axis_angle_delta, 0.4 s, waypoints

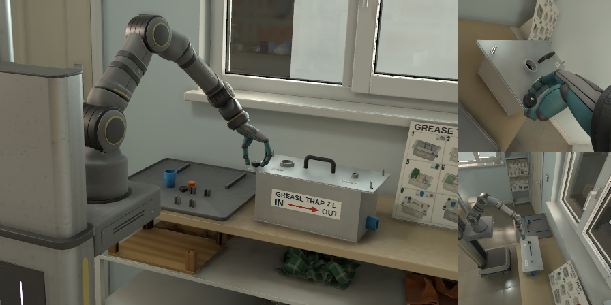R 504 -218 168, 0 -1 -100, 16 -99 1, 29, tips 6 17 103, 19 59 106, 4 58 105. Base. Camera -1105 -834 692, 88 38 -28, 41 -91 3

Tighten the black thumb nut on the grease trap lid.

position: -0.1 0.0 0.0; rotation: 0.01 0.00 1.00 31.4; gripper: 3.3; thumb: 0.6 -0.1 0.1; index: -0.1 0.3 0.0; middle: -0.1 0.3 0.0
base: 0.0 0.0 0.0
